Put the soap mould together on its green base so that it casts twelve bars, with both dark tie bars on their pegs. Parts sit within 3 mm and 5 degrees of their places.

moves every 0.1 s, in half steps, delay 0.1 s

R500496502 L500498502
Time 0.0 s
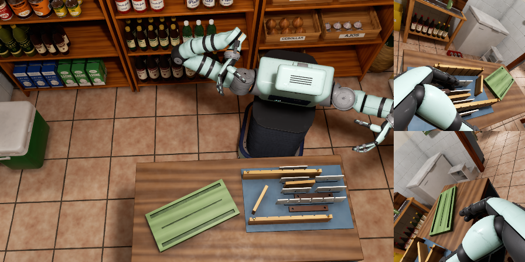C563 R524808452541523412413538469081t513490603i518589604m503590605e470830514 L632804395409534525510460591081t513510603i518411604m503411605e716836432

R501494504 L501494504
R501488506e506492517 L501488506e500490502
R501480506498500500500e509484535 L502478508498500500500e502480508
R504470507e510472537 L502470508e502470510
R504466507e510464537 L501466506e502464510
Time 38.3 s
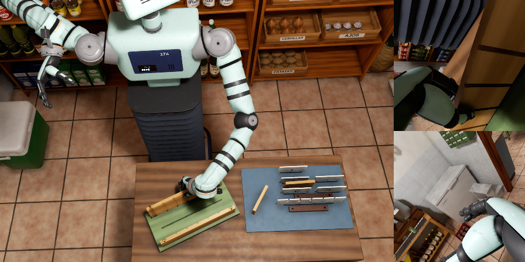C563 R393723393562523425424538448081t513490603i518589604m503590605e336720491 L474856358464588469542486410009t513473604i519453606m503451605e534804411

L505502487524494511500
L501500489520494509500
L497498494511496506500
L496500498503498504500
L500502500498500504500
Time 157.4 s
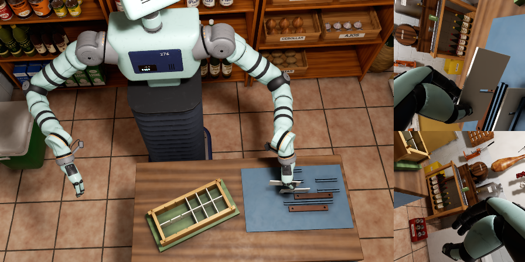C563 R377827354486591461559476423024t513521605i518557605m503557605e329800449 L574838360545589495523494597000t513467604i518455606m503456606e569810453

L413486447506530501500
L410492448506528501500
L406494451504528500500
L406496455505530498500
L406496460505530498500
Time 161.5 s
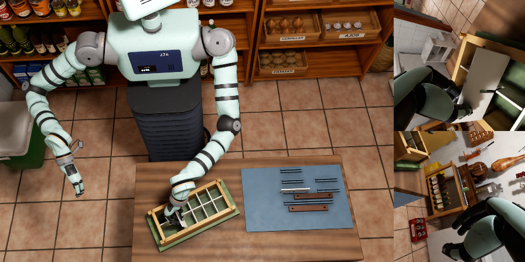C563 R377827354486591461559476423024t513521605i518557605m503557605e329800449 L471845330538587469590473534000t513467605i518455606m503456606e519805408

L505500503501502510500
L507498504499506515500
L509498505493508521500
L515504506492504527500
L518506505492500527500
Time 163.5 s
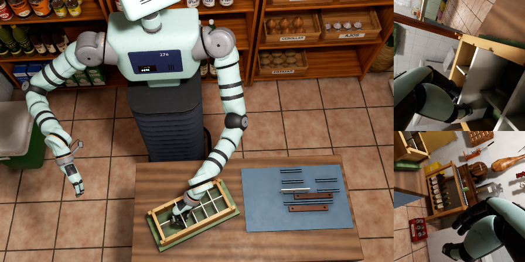C563 R377827354486591461559476423024t513521605i518557605m503557605e329800449 L474853331513591460595500532000t513467605i518455606m503456606e527814417

L501500503
L502500501
L502500501
hold
hold
L503512504
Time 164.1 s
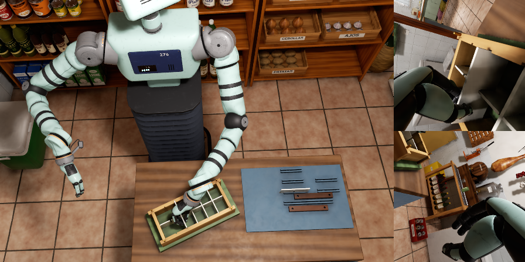C563 R377827354486591461559476423024t513521605i518557605m503557605e329800449 L474854331513591460595500532000t513467605i518455606m503456606e527814417

L501526503
L501524503
L503516504
L501508503
hold
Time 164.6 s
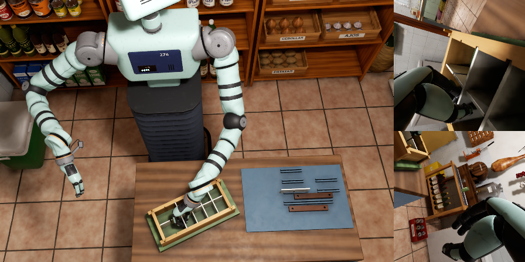C563 R377827354486591461559476423024t513521605i518557605m503557605e329800449 L474859331513591460595500532000t513467605i518455606m503456606e525815418

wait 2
Lt499493498i500506498
Lt500498499i500502499m500501499
Lt500501500i500499500m500499500
Lt500501500i500498500m500498500
Lt500501500i500498500m500498500
Lt500502500i500497500m500497500
Lt500505500i500494500m500493500
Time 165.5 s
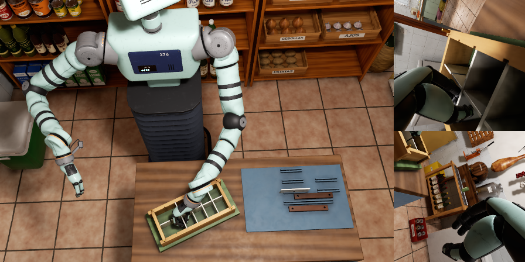C563 R377827354486591461559476423024t513521605i518557605m503557605e329800449 L474860331513591461595500532004t513470605i518453606m503454606e525815418

Lt500509500i500491500m500490500
Lt500506500i500493500
hold
hold
hold
hold
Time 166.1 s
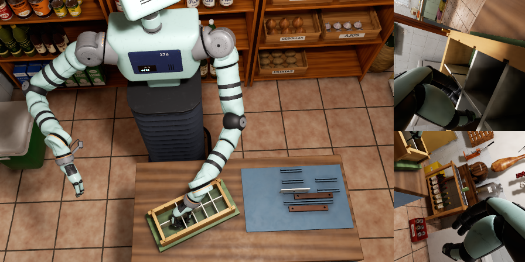C563 R377827354486591461559476423024t513521605i518557605m503557605e329800449 L474860331513591460595500532020t513477605i518444606m503444606e525815418

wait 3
L504490502
L505460503500498500500
L512432502500494500500
L539430503498486499500
L570440506498476499500e540502515
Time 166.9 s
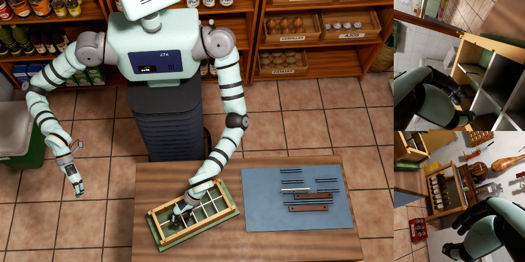C563 R377827354486591461559476423024t513521605i518557605m503557605e329800449 L478848331516591461593500537020t513477605i518444606m503444606e530814418

L591464509498470499500
L602486510498468499500
L606498510496470498500
L607500513496470498500
L605500517498470499500
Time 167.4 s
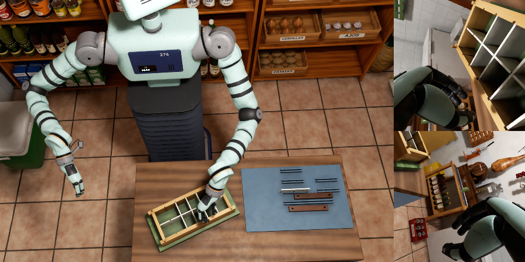C563 R377827354486591461559476423024t513521605i518557605m503557605e329800449 L506844334527590465578500562020t513477605i518444606m503444606e543816427

L603502520498470499500
L602502522497468496500
L602500522497468496500e527508538
L600500525499470497500
L601502528499470497500
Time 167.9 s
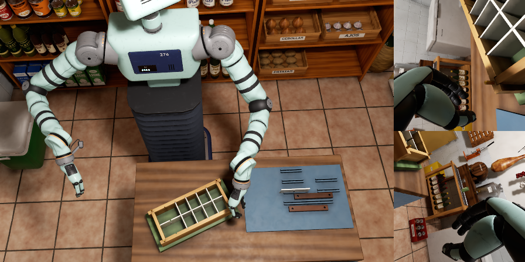C563 R377827354486591461559476423024t513521605i518557605m503557605e329800449 L534845340538589473557500582020t513477605i518444606m503444606e553818438

L600502530499470497500
L599502532499470497500
L598502533497468496500
L598502538499468497500
L597500540500470496500
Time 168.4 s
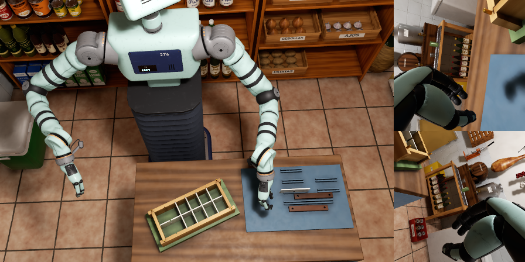C563 R377827354486591461559476423024t513521605i518557605m503557605e329800449 L562846349546588485530501595020t513477605i518444606m503444606e561818449

L597500540500470496500
L593502542499470497500
L592506544500470496500
L581516540500472496500
L566526534499476497500
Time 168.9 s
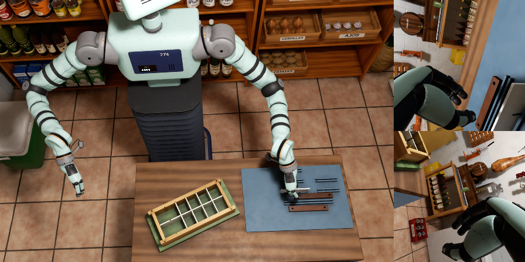C563 R377826354486591461559476423024t513521605i518557605m503557605e329800449 L588849361551586498503500600020t513477605i518444606m503444606e565816457

L539532521
L513532509501496498500
L501520503
hold
hold
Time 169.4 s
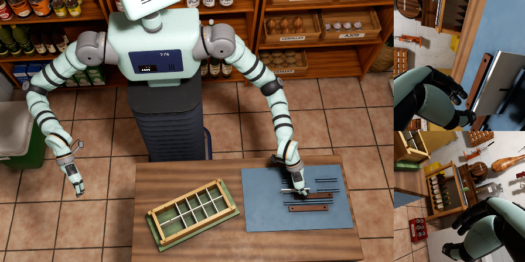C563 R377827354486591461559476423024t513521605i518557605m503557605e329800449 L593856364551586502497500600020t513477605i518444606m503444606e564818459

hold
hold
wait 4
L500516500
L500534500
L499536502
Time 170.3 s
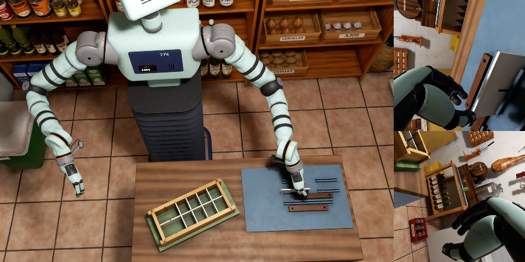C563 R377827354486591461559476423024t513521605i518557605m503557605e329800449 L593859363551586502497500600020t513477605i518444606m503444606e563819458

L499530502
L499516502
hold
hold
hold
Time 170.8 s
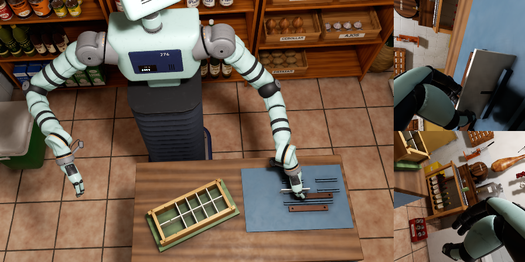C563 R377827354486591461559476423024t513521605i518557605m503557605e329800449 L593864363551586502497500600020t513477605i518444606m503444606e562820458

Lt500493500i500506500m500506500
hold
Lt500493500i500507500m500506500
Lt500493499i500507499m500506499
Lt500494499i500507499m500506499
Lt500499500i500506500m500506500
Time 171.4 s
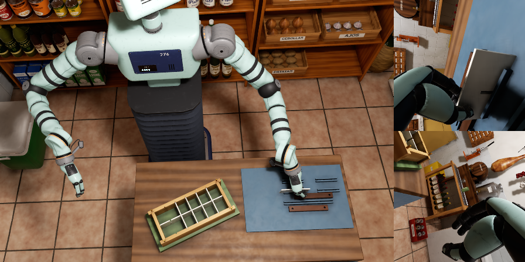C563 R377827354486591461559476423024t513521605i518557605m503557605e329800449 L593864363551586502497500600003t513469605i518454605m503453605e562820458

L500486500i500504500m500505500
L500466500t500496499i500501499m501500500
L501448503t501491497i499502498m501500499
L501438503t501487496i499503498m501500499
L501450503t501489496i499505498m500502498
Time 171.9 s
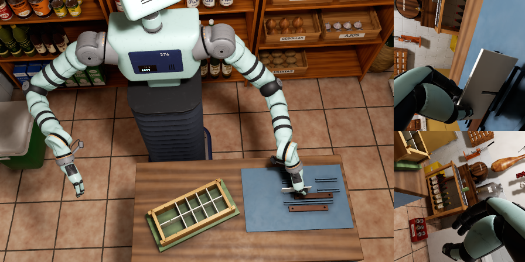C563 R377827354486591461559476423024t513521605i518557605m503557605e329800449 L593854363551586502497500600000t513468605i518455605m504454605e565817459

L499476502i500507498m500503498
L499492502t500492497
hold
hold
L474480490502508501500
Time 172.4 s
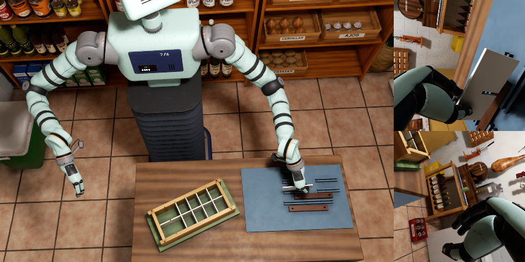C563 R377827354486591461559476423024t513521605i518557605m503557605e329800449 L593852363551586502497500600000t513468604i518456606m504454605e565817458

L447460476504518502500
L433448468504522502500
L425442466503524504500
L421444466505524503500
L417448464505524503500
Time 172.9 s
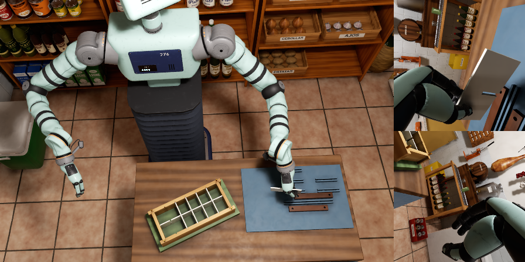C563 R377827354486591461559476423024t513521605i518557605m503557605e329800449 L575839354549587495517496598000t513468604i518456605m504454605e565814450

L413460463505526503500
L410474464505526503500
L407488465505524503500
L405494466505524503500
L404496468504526502500
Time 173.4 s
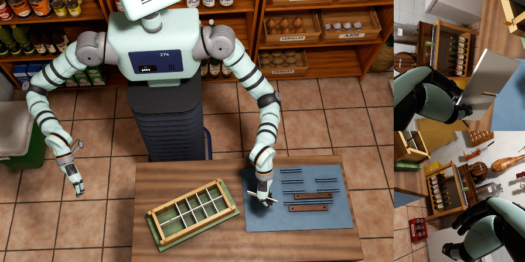C563 R377827354486591461559476423024t513521605i518557605m503557605e329800449 L549833343546588488540491591000t513468604i518456605m504454605e558813436

L403496469504526502500
L404496472505524503500t502491497i499506497m500503499e453500453
L403496474506526501500
L402496476504526500500
L402496475504524502500
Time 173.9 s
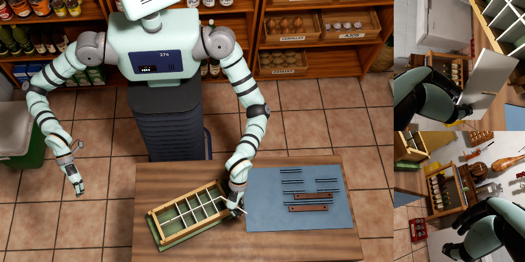C563 R377827354486591461559476423024t513521605i518557605m503557605e329800449 L522833334542589482561487578000t513468604i518456605m504455605e546812423

L402496478504524500500
L400496482504526500500
L400496483504526500500
L401496484504524500500
L400496486504524500500
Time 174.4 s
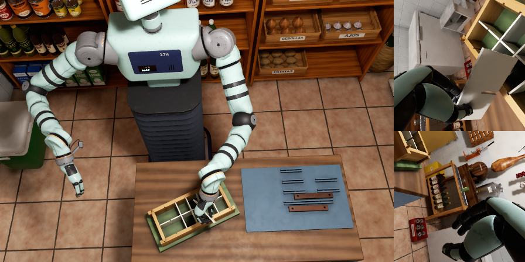C563 R377827354486591461559476423024t513521605i518557605m503557605e329800449 L494833328537590477577483561000t513468604i518456605m503455605e531807412

L399496488504526500500
L400496491505526498500
L403500494504524497500
L417514498503518499500e450468479
L439528498502512501500
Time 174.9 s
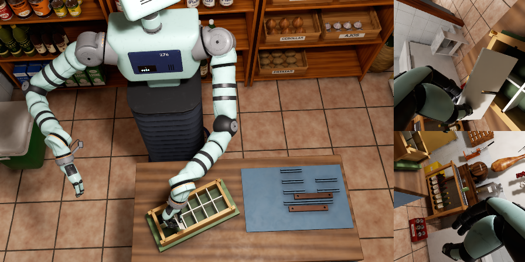C563 R377827354486591461559476423024t513521605i518557605m503557605e329800449 L466835325534590474588479542000t513468604i518456605m503455605e513799404

L470534500
L492532502499502502500
L501520503
hold
hold
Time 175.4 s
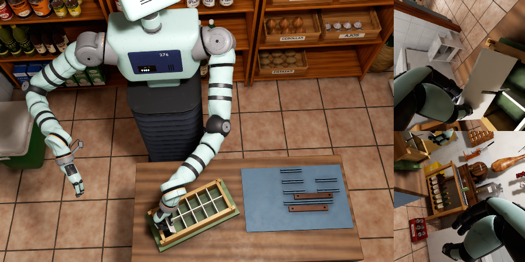C563 R377827354486591461559476423024t513521605i518557605m503557605e329800449 L462842324533591473590479539000t513468604i518456605m503455605e509799404

L503496504
hold
L503496504498500499500
L503500504495498497500
L503504504494498494500
L503504504496500495500
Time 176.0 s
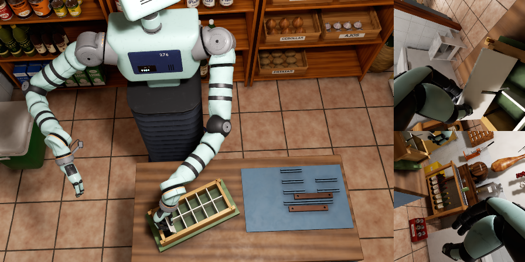C563 R377827354486591461559476423024t513521605i518557605m503557605e329800449 L462843325535589471589478541000t513468604i518456605m503455605e510800405

L501504503
L501504503
L503502504498498499500
L501502503498496499500
L500500504498494499500
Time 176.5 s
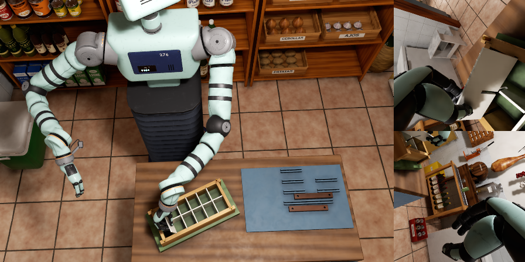C563 R377827354486591461559476423024t513521605i518557605m503557605e329800449 L462845325537588470588478542000t513468604i518456605m503455605e509801405

L499498506
hold
L503500504500500504500
L505500503500502512500
L508498502498504517500t500491498
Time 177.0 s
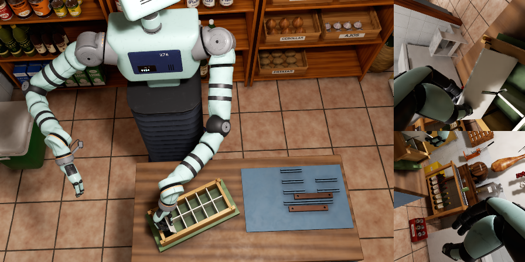C563 R377827354486591461559476423024t513521605i518557605m503557605e329800449 L461845325534589470588481543000t513468604i518456605m503455605e510802406

L510500503494508519500
L512504507491506525500
L518506508492500527500
L513502505495498518500
hold
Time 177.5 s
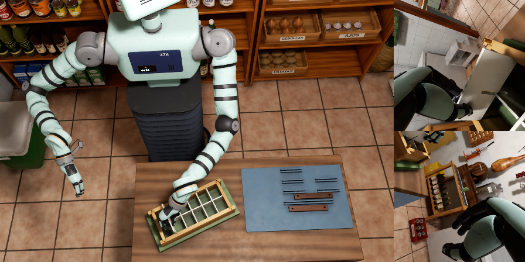C563 R377827354486591461559476423024t513521605i518557605m503557605e329800449 L464847326515592463591502542000t513468605i518455605m503455605e518809411

L501498503499500502500
hold
L502500501
L504508502499500502500
L504516505498498504500
